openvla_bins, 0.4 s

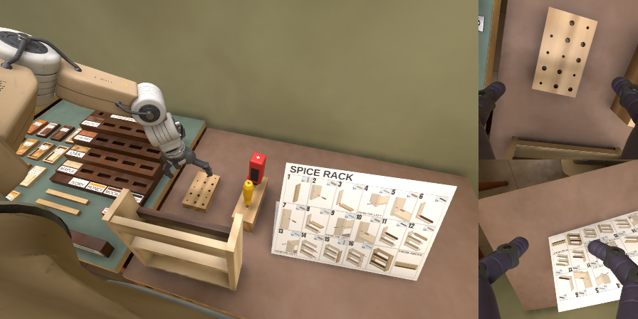R 384 177 272, 0 67 74, -85 -38 35, 62, tips 0 -40 146, 0 39 146. L -159 47 748, 10 50 86, 100 -6 -8, 112, tips 0 64 146, 0 -64 146. Base. Camera 737, 0 -67 -74

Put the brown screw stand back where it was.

128 128 128 128 128 128 125 128 128 128 128 128 128 143 146 166 159 150 171 227 128 128 128 128 128 128 128 128 128
